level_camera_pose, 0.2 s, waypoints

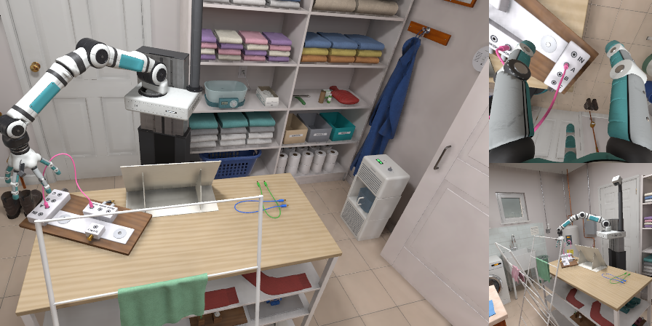R -726 886 1001, 1 100 7, -87 -2 50, 158, tips 0 -90 146, 86 -28 147, 53 73 146, -53 73 146, -86 -28 147. Base. Camera 1096, 7 57 82, 99 -12 0
R319722500501600507413498550158t500500500i500500500m500500500r500500500l500500500 B500500500

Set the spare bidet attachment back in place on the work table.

R319744502500600501416500555158i499500500
